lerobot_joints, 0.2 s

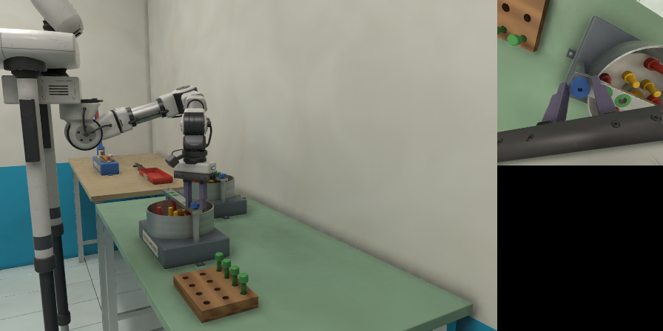R joints -8 108 94 115 76 78 -150, 529 -339 990, 0 -1 -100, -71 71 0, 35. Torso joints 688. Base. Camera 283 -1406 1290, 35 92 -17, 94 -35 1
{"j1.pos": -8.3, "j2.pos": 107.6, "j3.pos": 94.4, "j4.pos": 114.9, "j5.pos": 75.6, "j6.pos": 78.3, "j7.pos": -149.5, "grip.pos": 32, "t1.pos": 688.2, "forward.pos": 0.0, "left.pos": 0.0, "turn_left.pos": 0.0}

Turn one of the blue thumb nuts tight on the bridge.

{"j1.pos": -8.4, "j2.pos": 107.6, "j3.pos": 94.5, "j4.pos": 114.9, "j5.pos": 75.5, "j6.pos": 78.1, "j7.pos": -150.5, "grip.pos": 32, "t1.pos": 688.0, "forward.pos": -0.2, "left.pos": -0.1, "turn_left.pos": 0.0}
